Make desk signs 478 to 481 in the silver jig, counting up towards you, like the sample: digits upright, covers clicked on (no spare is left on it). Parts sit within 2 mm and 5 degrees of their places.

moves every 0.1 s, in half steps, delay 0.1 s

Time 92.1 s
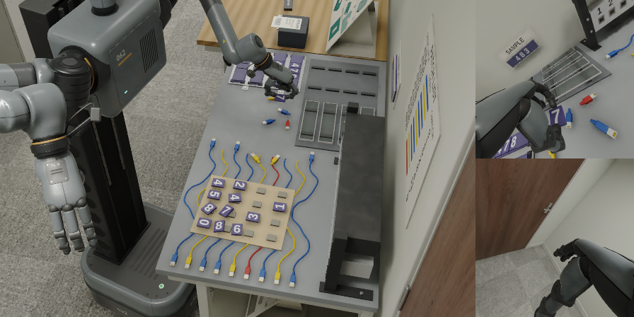C547 R424703402500600500531500405096t517487622i529606623m506607625r482607621e339676465 L531807615500600498400500504018t517478608i526430609m506455564r487458557e452710673

L501502629
L503506630e460476505
L501508624501498498500e473482505
L500514613e479496501
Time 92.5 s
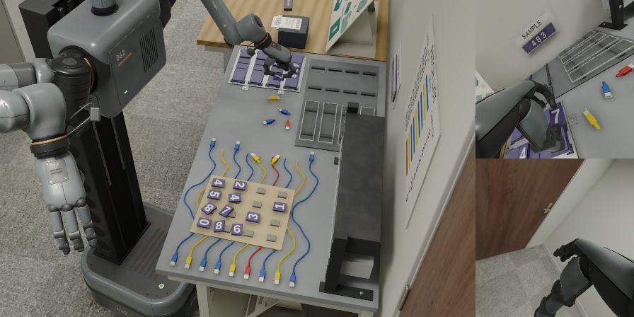C547 R424703402500600500531500405096t517487622i529606623m506607625r482607621e339676465 L532808644500600499400500504018t517478608i526430609m506455564r487458557e443704674

L501522596502498501500e491510500
L501530573
L500534551500498500500
L501534527
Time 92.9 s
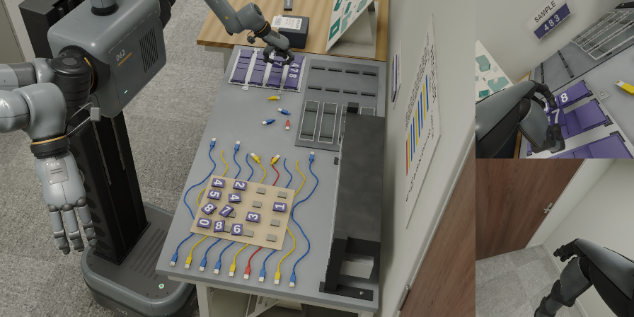C547 R424703402500600500531500405096t517487622i529606623m506607625r482607621e339676465 L532814663500600499400500503018t517478608i526430609m506455564r487458557e441708674

L500530509
L499518502
L500504500
hold
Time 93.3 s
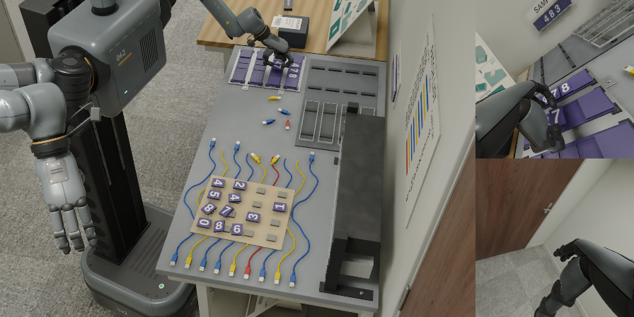C547 R424703402500600500531500405096t517487622i529606623m506607625r482607621e339676465 L532819665500600499400500502018t517478608i526430609m506455564r487458557e441712674

hold
L499502502488500503500
L501504503478502505500
L503506504485502504500
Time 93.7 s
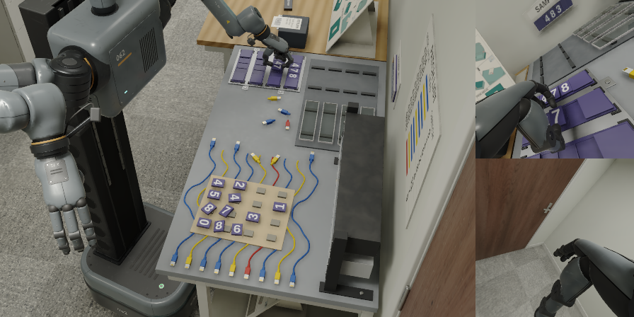C547 R424703402500600500531500405096t517487622i529606623m506607625r482607621e339676465 L532819665499600493400499502018t517478608i526430609m506455564r487458557e442712674

L502510501495500502500
L500510500
L498508499
hold
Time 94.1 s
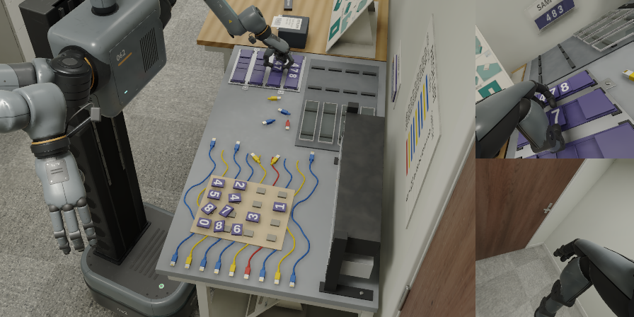C547 R424703402500600500531500405096t517487622i529606623m506607625r482607621e339676465 L532821665498599488400498503018t516478608i526430609m506455564r487458557e445712674

hold
hold
hold
L500500500
L500498500
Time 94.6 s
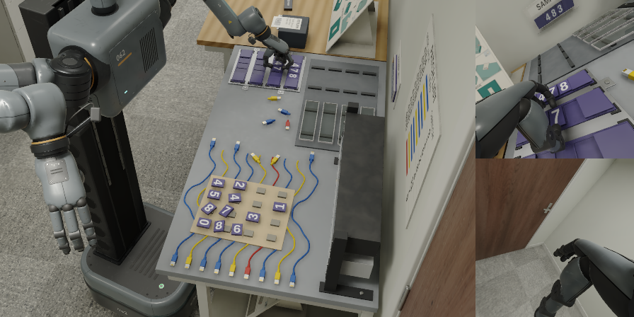C547 R424703402500600500531500405096t517487622i529606623m506607625r482607621e339676465 L532821665498599488400498503018t516478608i526430609m506455564r487458557e445712674

L500498500500502500500
L502500501
L500502500
L500502500
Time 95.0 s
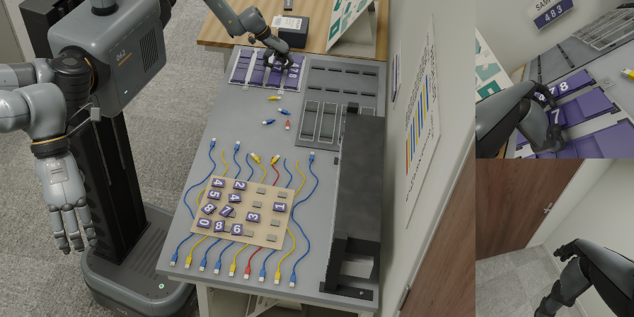C547 R424703402500600500531500405096t517487622i529606623m506607625r482607621e339676465 L532821665497599488400498504018t516478608i526430609m506455564r487458557e445712674

L500502500
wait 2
Lt501497499i500504498
L500500500t500499500i500501500
Lt500501500i500499500
L500496500t500502500i500498500
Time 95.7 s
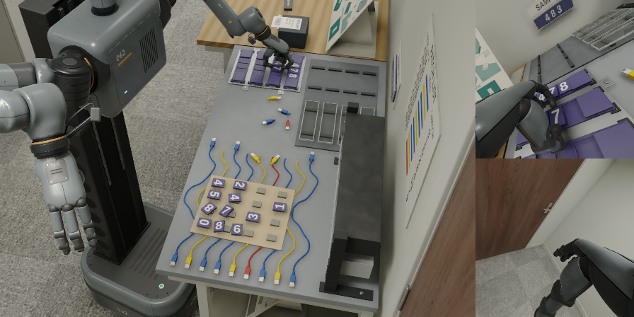C547 R424703402500600500531500405096t517487622i529606623m506607625r482607621e339676465 L532821665497599488400498504019t516478608i526430609m506455564r487458557e445712674

L500484496t500503500i500497500
L501470487500502500500i500497500m500501504r500501503
L502464463500508500500m500501507r500501505
L504462435501514498500t501500500m500501507r500502506
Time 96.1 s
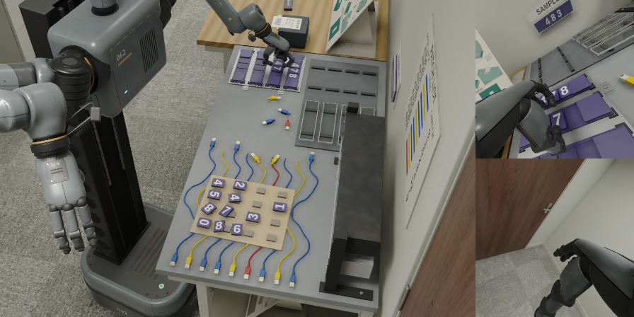C547 R424703402500600500531500405096t517487622i529606623m506607625r482607621e339676465 L532816662497599488400498506023t516481608i526427609m506456568r487459560e445707674

L506470408503520499500m500500506r500501506
L504480387502524501500m500500504
L502488377502526501500m500500503
L501494377501528498500r500500501
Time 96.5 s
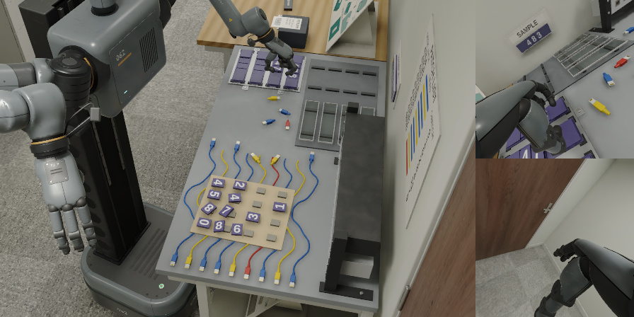C547 R424703402500600500531500405096t517487622i529606623m506607625r482607621e339676465 L533811638496599491403498523023t517481608i526427609m506457574r487460566e450703673

L499496376501528498500r500500501
L495498374501528498500
Re501500498 L491500372501528498500e560510484
Re501500498 L491500374501526498500e565514480
